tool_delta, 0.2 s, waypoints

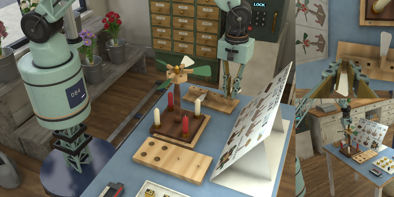R 298 755 1071, -1 100 -2, -82 0 57, 15. Camera 1666, -4 58 81, 100 7 0

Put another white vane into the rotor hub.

R500500500500500500485
